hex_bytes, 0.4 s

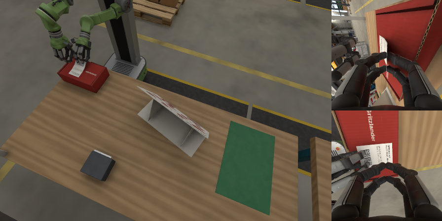R -565 739 706, -8 98 -18, -41 -20 -89, 0, tips 19 -9 145, 18 4 146, -18 6 146, -18 -7 146. L -520 802 752, -16 51 -85, 19 86 48, 0, tips 18 5 145, 18 -6 146, -18 -6 146, -18 5 146. Base. Camera 1716, 4 89 45, 100 -4 0

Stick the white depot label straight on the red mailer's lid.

8DD87DA3B7E18017ACFFF800800800800800800800800800800800800800800801800800800FFF800800800800800800800800800800800800800800800
